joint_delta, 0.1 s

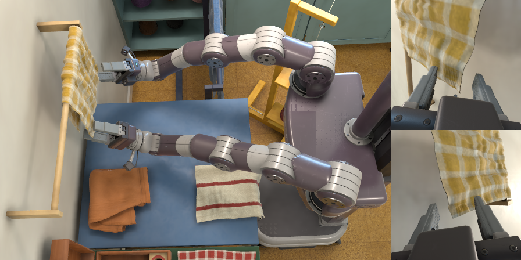R joints 13 70 29 36 -30 -89 -80, 728 -225 1088, 72 35 60, -64 0 77, 60. L joints -23 84 16 26 18 -79 -109, 740 -22 1093, 77 1 64, 64 1 -77, 60. Torso joints 707. Base. Camera 401 503 2246, 3 -40 -91, -100 4 -5

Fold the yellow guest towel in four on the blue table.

R496510483488504521506500 L504525468480498530494500 B500500500
